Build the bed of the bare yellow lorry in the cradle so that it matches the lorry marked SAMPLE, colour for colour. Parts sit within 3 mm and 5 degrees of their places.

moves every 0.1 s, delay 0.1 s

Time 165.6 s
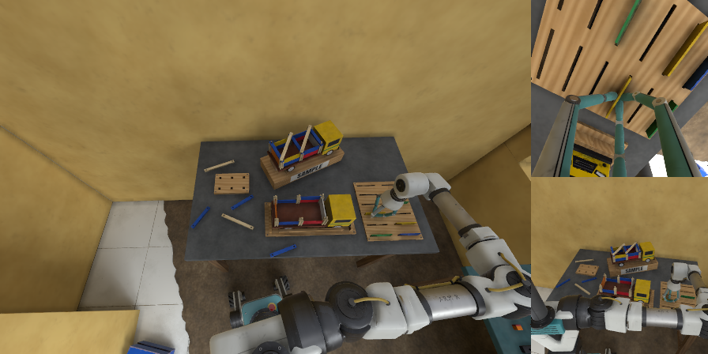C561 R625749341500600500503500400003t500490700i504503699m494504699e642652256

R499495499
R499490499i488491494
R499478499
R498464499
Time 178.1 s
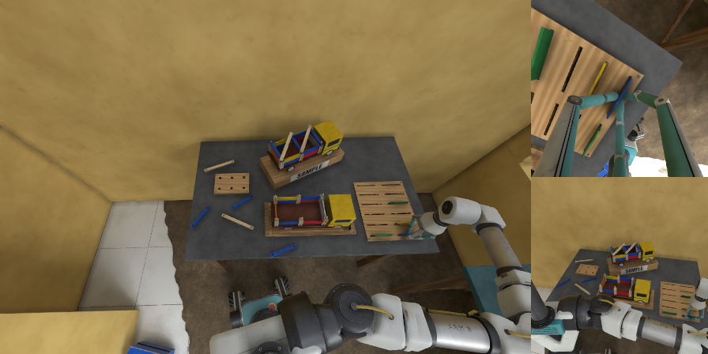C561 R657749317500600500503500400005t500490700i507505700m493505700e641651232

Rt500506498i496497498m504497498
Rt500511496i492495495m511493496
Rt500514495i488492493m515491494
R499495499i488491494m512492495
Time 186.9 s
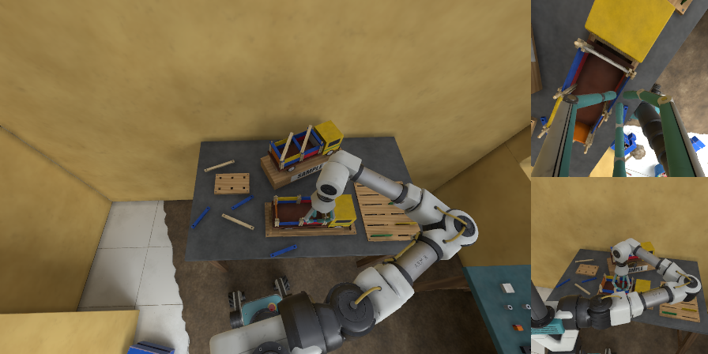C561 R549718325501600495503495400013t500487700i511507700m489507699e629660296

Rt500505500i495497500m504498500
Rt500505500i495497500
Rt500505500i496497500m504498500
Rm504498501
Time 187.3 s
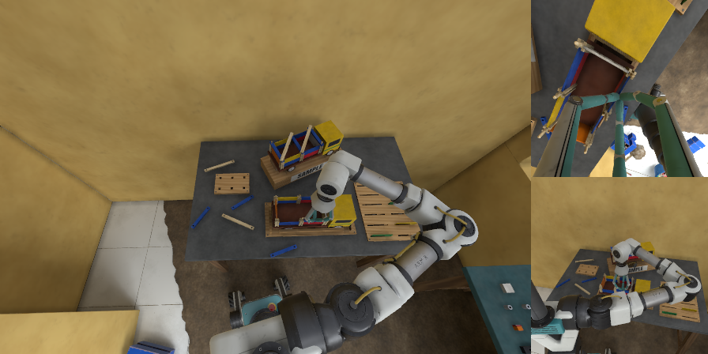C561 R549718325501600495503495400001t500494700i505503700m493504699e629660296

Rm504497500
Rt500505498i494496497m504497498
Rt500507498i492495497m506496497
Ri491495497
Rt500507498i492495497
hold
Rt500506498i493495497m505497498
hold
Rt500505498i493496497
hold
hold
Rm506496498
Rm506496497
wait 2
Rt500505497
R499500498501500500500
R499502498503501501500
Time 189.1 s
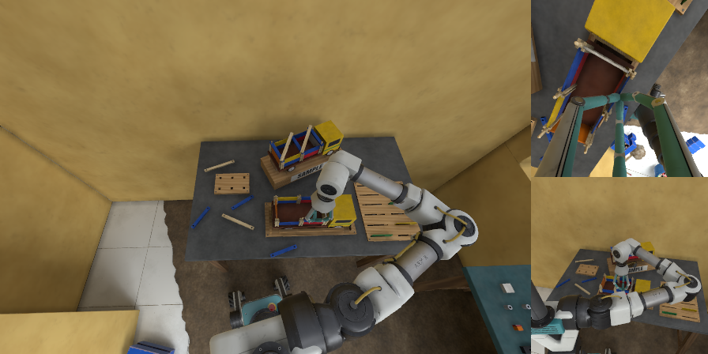C561 R549718325501600495503495400000t500495700i504504701m494504700e629660296

R499506497505501501500
R500511497506501501500
R500513497506500501500t500504499i494497497m505497498
R500512498t500498500i500500498m500500499
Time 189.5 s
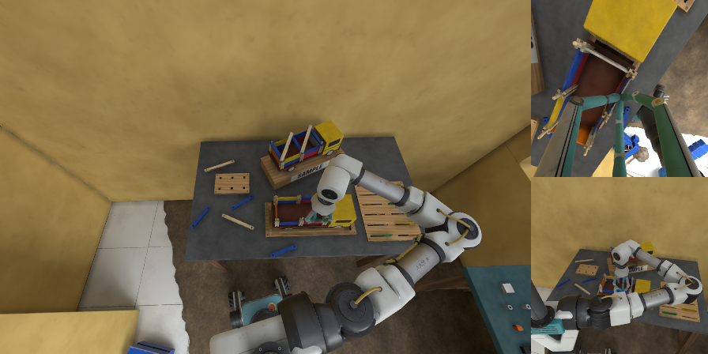C561 R549720325500600500502500400000t500496699i504504701m494503700e631660293

R500513498t500489501i507503499m495502500
Rt500486502i510504500m492502500
Rt500484503m493502500
Rt500483506
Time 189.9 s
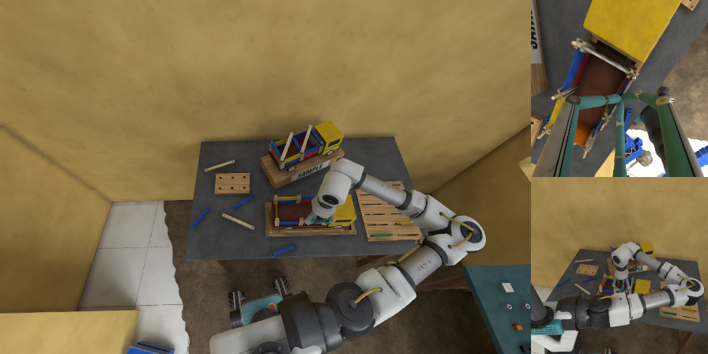C561 R549721325499600504502504400007t500496695i510507699m490506699e632660292

Rt500484507i501500500
Rt500485507
Rt500484507
Rt500489505i499499500
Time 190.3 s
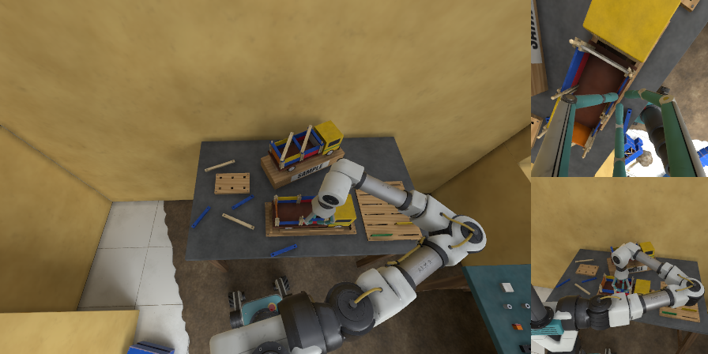C561 R550721326499600504502504400019t500486698i514509700m486508699e633660292

R499500499t500505499
Rt500509497
R498498498t500508497
R498498498
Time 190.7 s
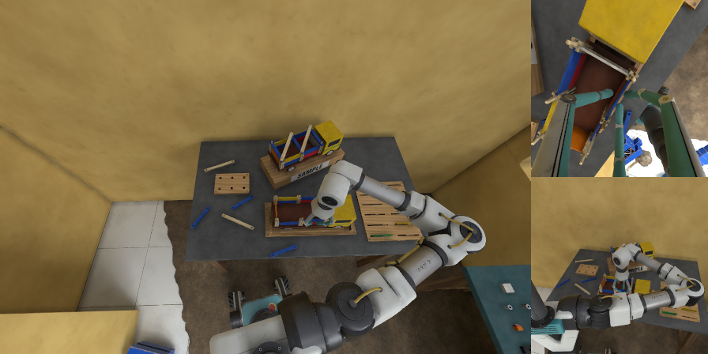C561 R549724325499600503502503400021t500481701i513508700m486508699e632660291

hold
R498498499
hold
hold
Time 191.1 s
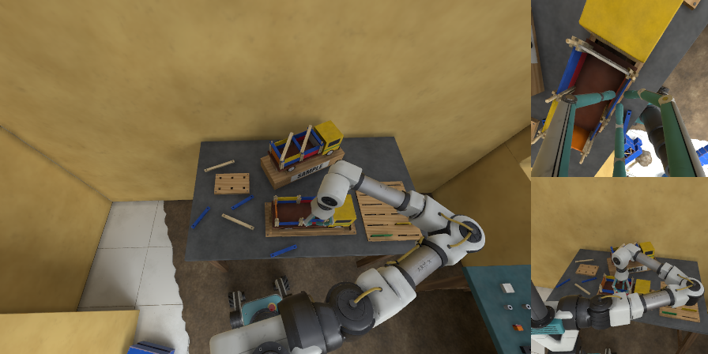C561 R549724324499600503502503400019t500484699i513508700m486508699e632660291

hold
R499492498
R499484498
R504470499
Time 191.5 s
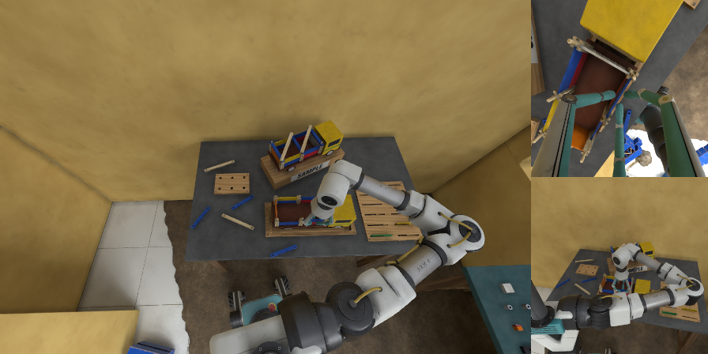C561 R549723324499600503502503400019t500484699i513508700m486508699e631660291

R512461499t500498500i502501499m498501500
R530461500
R546469500i502501500
R560483501499500500500
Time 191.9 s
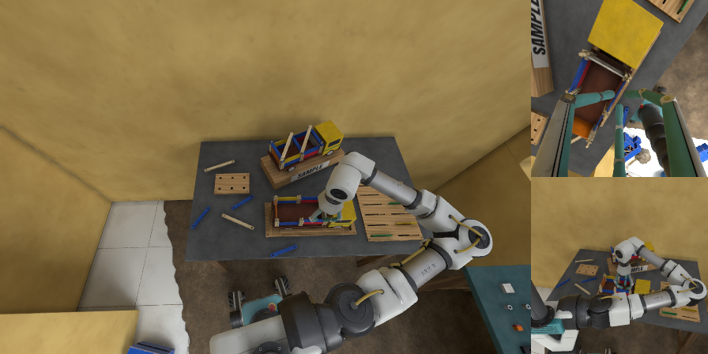C561 R555711324499600503502503400022t500483699i515509699m485509699e633658288

R566494501
R568503502
R568508502
R567512502500500499500e508489442
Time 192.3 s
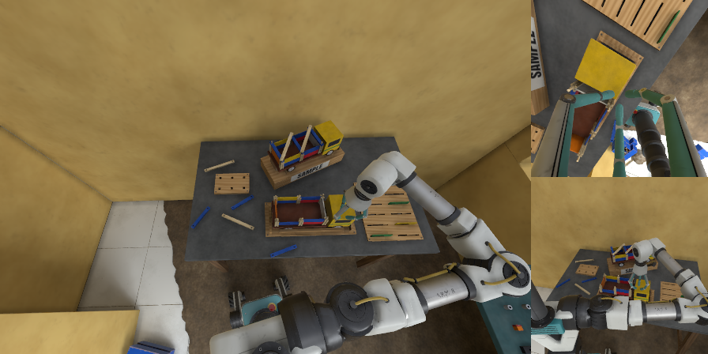C561 R577709326499600502502502400023t500482699i516509700m484509699e641653267

R567514502e504491450
R567515502500500499500e502494457
R568516501e500493463
R567516501500500499500e499495471
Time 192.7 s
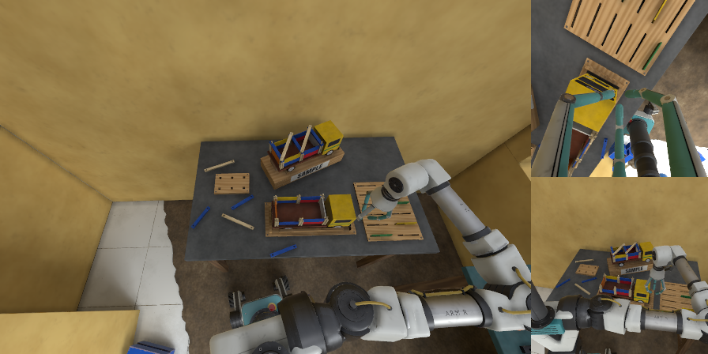C561 R600714327499600501502502400023t500482699i516509700m484509699e643649249

R567516501e499496476
R567516502499500499500e499497485
R567517502e499498490
R566520501e500502494
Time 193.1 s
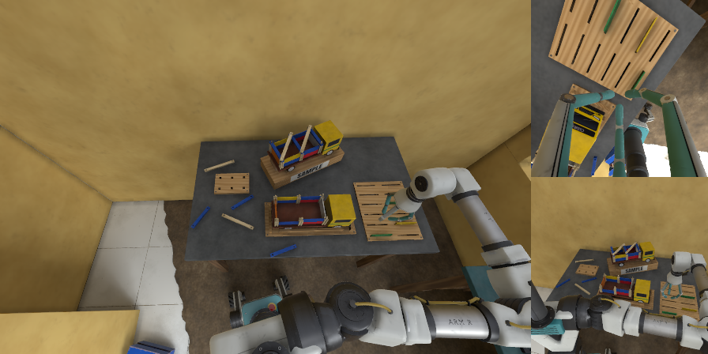C561 R623721328499600500502500400023t500482699i516509700m484509699e642648240

R564523501
R562526501
R557530501
R545533501
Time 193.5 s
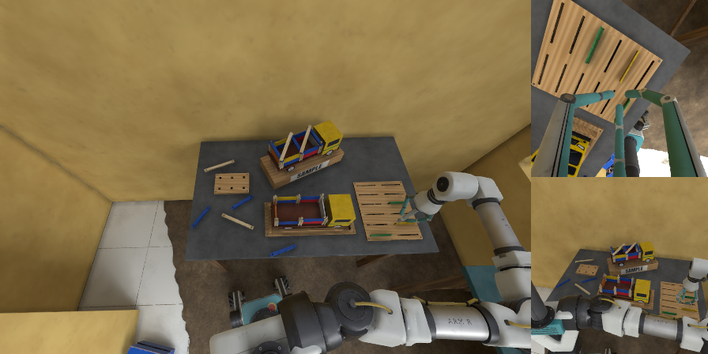C561 R645729329499600500502500400023t500482699i516509700m484509699e642649239

R531533501
R517527500
R507519499e501508508
R502510499500500499500e500505503
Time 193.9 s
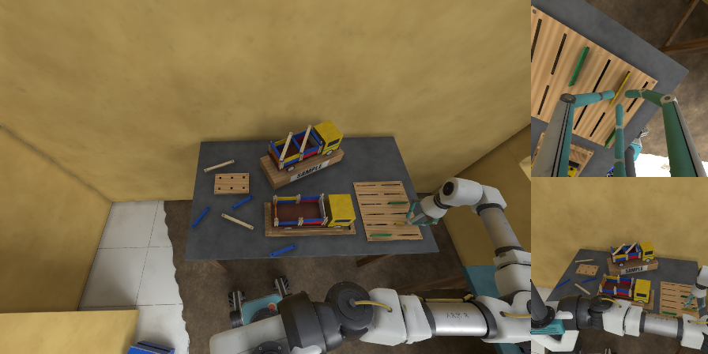C561 R656740330499600500502500400023t500482699i516509700m484509699e642649242

hold
hold
R498498499
hold
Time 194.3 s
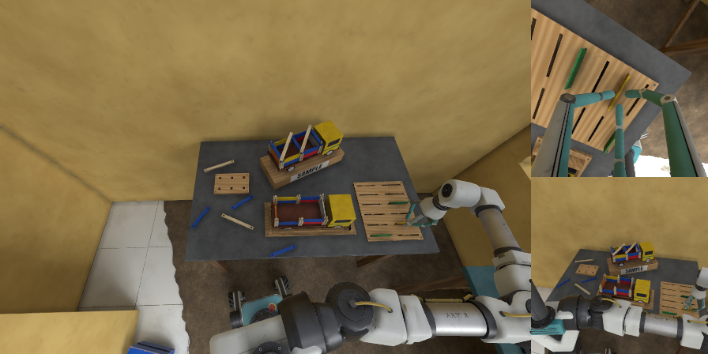C561 R657742329500600500502500400023t500482699i516509700m484509699e642650242

hold
hold
hold
R500499500
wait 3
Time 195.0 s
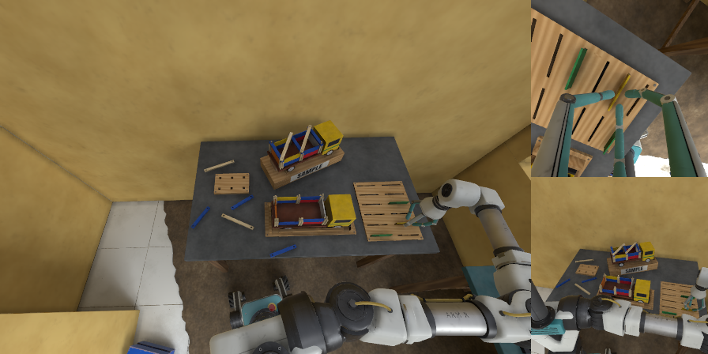C561 R657742329500600500502500400023t500482699i516509700m484509699e642650242

hold
R499502499
R499506499
R500512499
R500515499t500503500i498498500m502499500
R499514499t500505500i496497500m504498500
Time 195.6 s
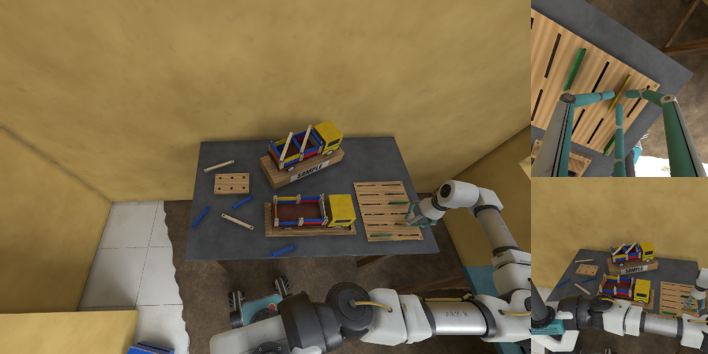C561 R657744329500600500502500400023t500482699i516509700m484509699e642650243

R499510499t500505500i496497500
R499505499t500505500i495497500m504498500
Rt500505500i495497500m504498500
Rt500505500i495498500m504498500
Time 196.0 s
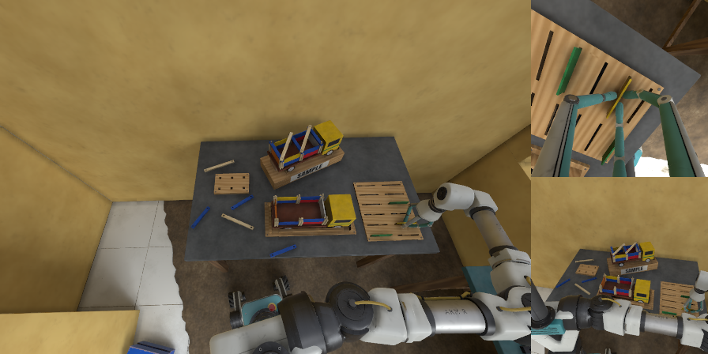C561 R657749329500600500502500400012t500488699i511506700m489507699e642650244

Rt500501500i495497500m504498500
Ri500500499m504497500
Rm504497500
Rm504497500
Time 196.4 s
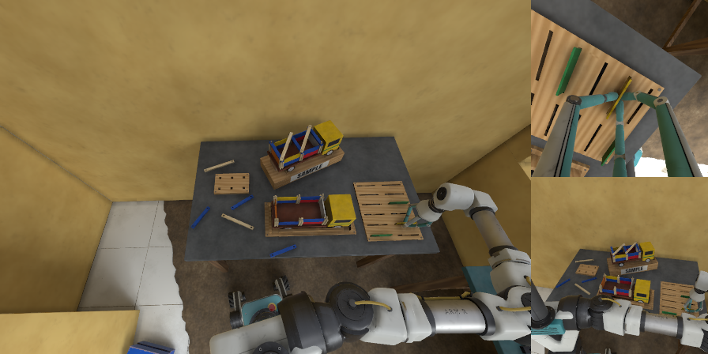C561 R657749329500600500502500400005t500490700i507505700m493505700e642650244

Rt500503499i497498500m503498499
Rt500508497i492494497m507495496
Rt500512496i487492495m512492494
R499495499t500512495i487492494m513491493
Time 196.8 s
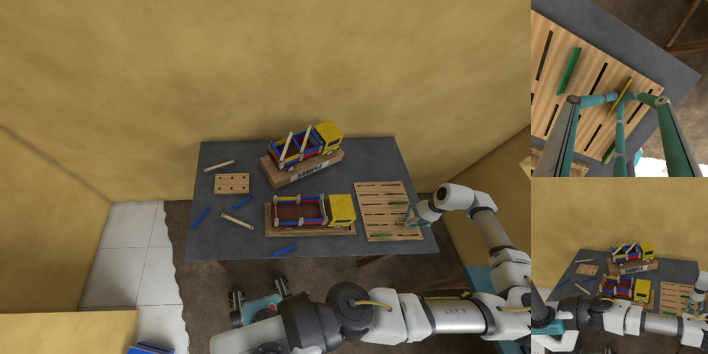C561 R657749329500600500502500400003t500491700i506504699m495504700e642650244

R499488499i488492495m512491494
R497475498t500511496
R493460498e500498494
R484449496e500498491
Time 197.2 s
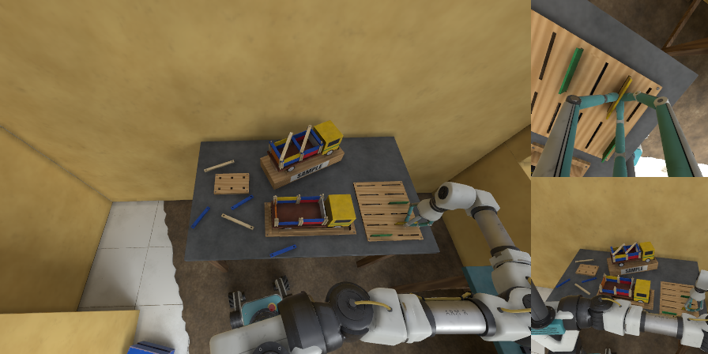C561 R657746329500600500502500400001t500492699i505504699m496504699e642650243

R472444493
R459447490
R448454488
R441463487e498495491
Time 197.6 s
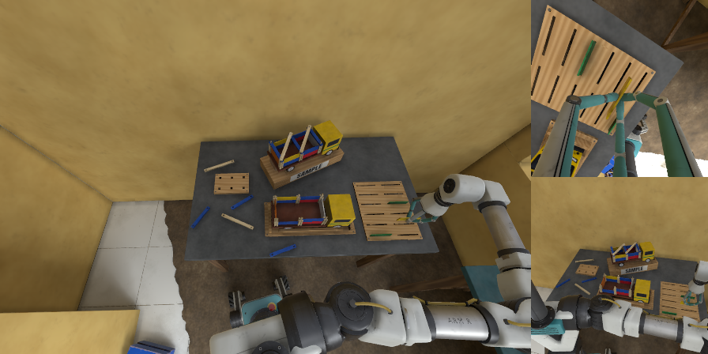C561 R649729328500600500502500400001t500492699i505504699m496504699e642648239

R436470487e499498494
R433477487e500501497
R431481488500500501500e501501501
R430485488e501502508
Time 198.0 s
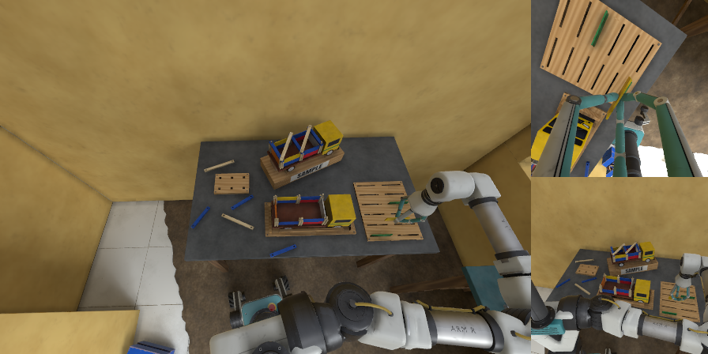C561 R629717324501600500502500400001t500492699i505504699m496504699e641646235

R430487489e502503514
R430488491e502504523
R429488493500499501500e502505530
R429488495e501506539
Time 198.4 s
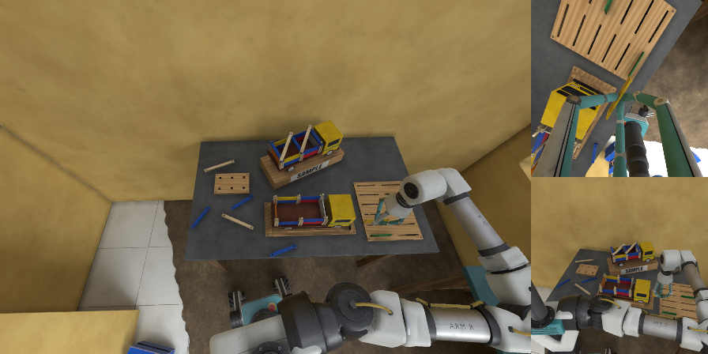C561 R605713321500600501502501400001t500492699i505504699m496504699e642647240

R429488496e499508548
R429488498e497512557
R429488499
R429489501
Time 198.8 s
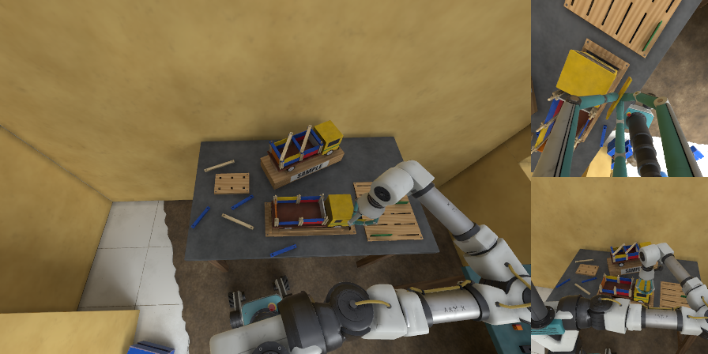C561 R581709319500600501503501400001t500492699i505504699m496504699e642650256

R429489502501500500500
R428490504
R428490505
R429493506e453513579
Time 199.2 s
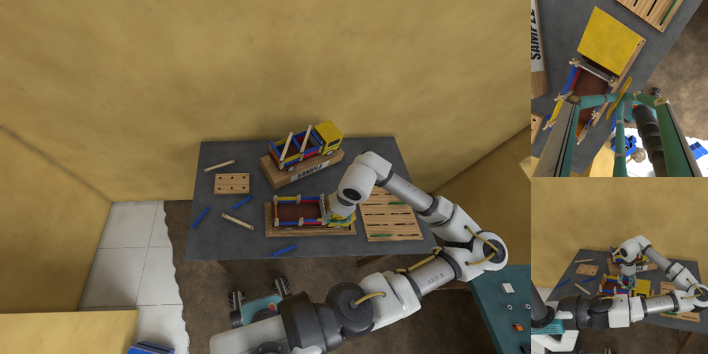C561 R557706320500600502503502400001t500492699i505504699m496504699e635656285

R430496506e449509571
R436502505e452502557
R446509504e461498541
R462513503e477498523
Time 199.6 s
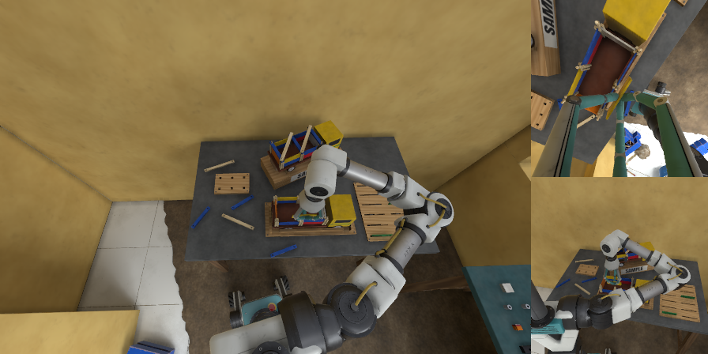C561 R534705323500600502503502400001t500492699i505504699m496504699e617660312

R479515501
R491511500
R497506499
hold
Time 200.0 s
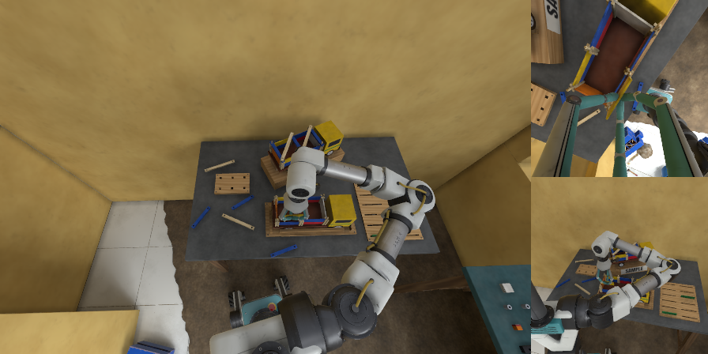C561 R525710324500600502503502400001t500492699i505504699m496504699e610660319

hold
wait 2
R499501499
R499502500499501500500
R499504500
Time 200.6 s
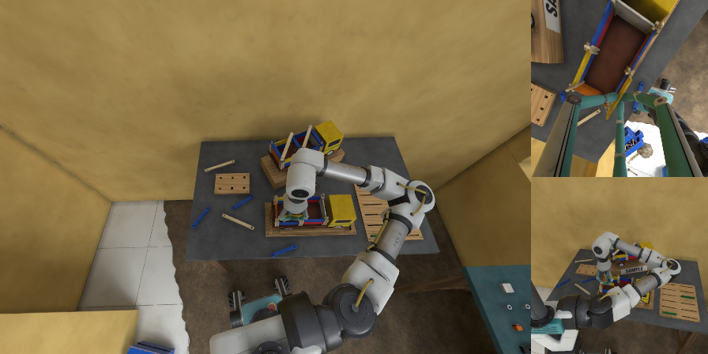C561 R524711324500600502503502400001t500492699i505504699m496504699e610660319

R499504500
R499505499
R499505498
R500506498
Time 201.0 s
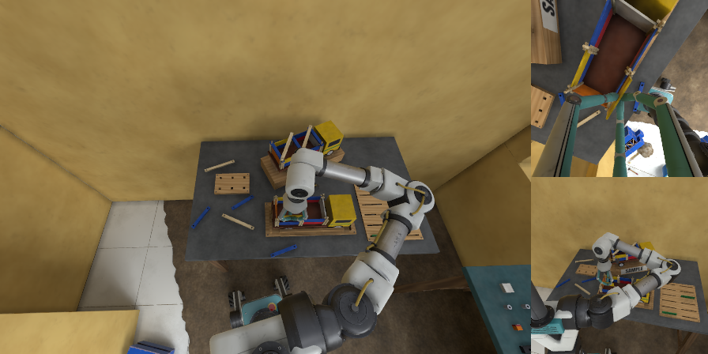C561 R524712324500600501502501400001t500492699i505504699m496504699e610661319

R500506498
R499506499
R499505499
R499505499
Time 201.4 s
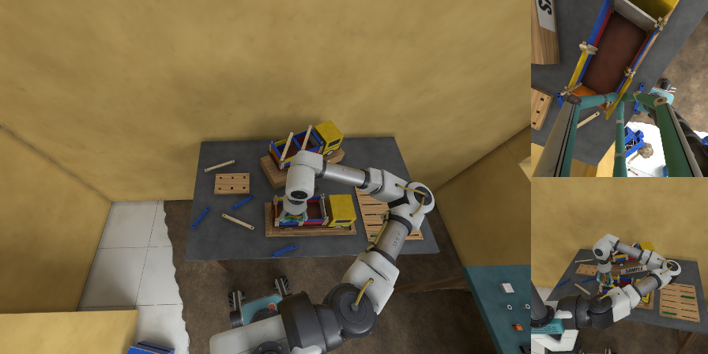C561 R524715324500600501502501400001t500492699i505504699m496504699e610662318

R499505499
R499505499
R499505499
R499505499
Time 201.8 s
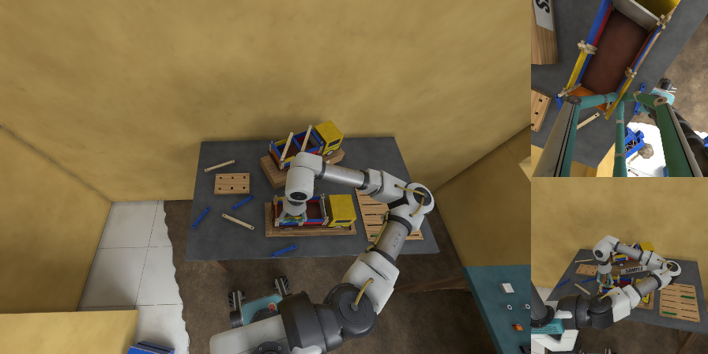C561 R524717324500600501502501400001t500492699i505504699m496504699e610663318

R499506498
R499506498
R499505498
R499503499
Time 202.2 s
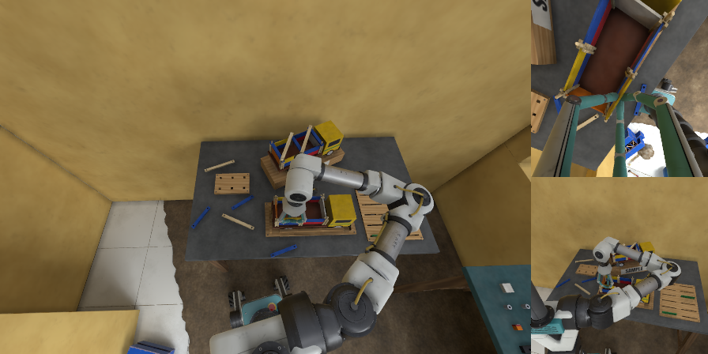C561 R524719324500600501502501400001t500492699i505504699m496504699e610664318

hold
hold
hold
R500503499
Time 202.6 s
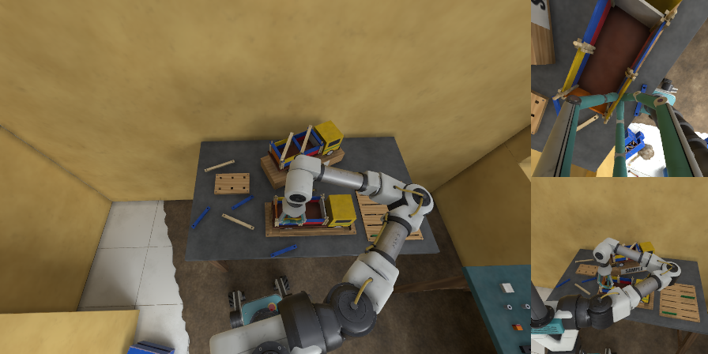C561 R524720324500600501502501400001t500492699i505504699m496504699e611664318

R500507499t500508497i491494496m509494496
R500510498t500503499i497498499m503498499
R499509498t500499500i501500500m499500500
R499506498t500499500i501501500m499500500
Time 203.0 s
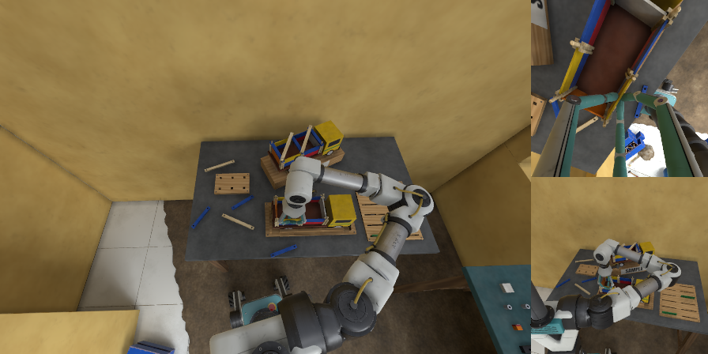C561 R525723324500600501502501400002t500491699i505504699m495504699e611665317

Rt500498500i502501500m498501500
Rt500498500i502501500
Rt500495500i505502500m494503500
Ri505502500m494503500
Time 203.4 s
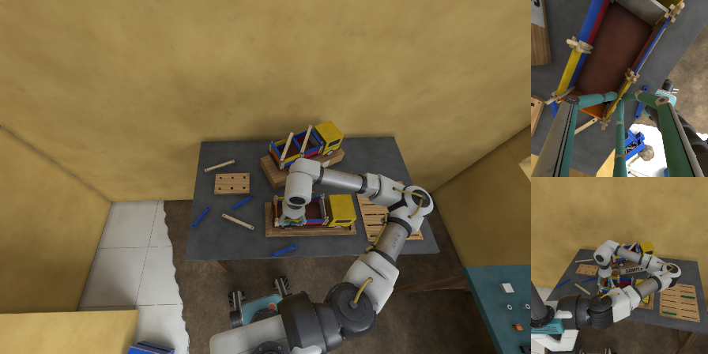C561 R525724324500600501502501400008t500488699i508506699m493506699e611666317

Rt500498500i504502500m495502500
Rm497500500
Ri501500500
hold
R499495499
R499490499
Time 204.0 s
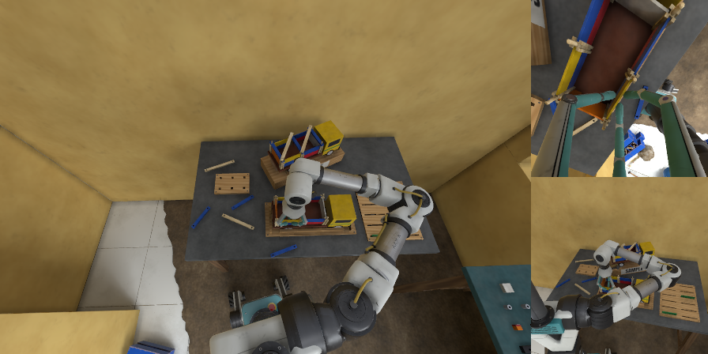C561 R525724324500600501502501400017t500485699i513508699m487507699e611666317

R499479499
R499469499
R499463499
R499463498
